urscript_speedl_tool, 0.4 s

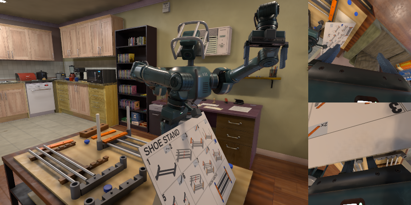R 55 254 601, -17 98 12, -59 0 -81, 32. L 406 -9 663, -14 94 -31, 97 7 -23, 110. Base. Camera 436, 0 20 98, 100 0 0

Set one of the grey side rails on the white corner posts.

speedl(in_tool([-0.016, 0.007, -0.135, 0.01, 0.02, -0.16]), a=5) # right
rq_move(161) # right
speedl(in_tool([0.000, 0.000, 0.000, 0.00, 0.00, 0.00]), a=5) # left
rq_move(0) # left
set_base([0.000, 0.000, 0.000])
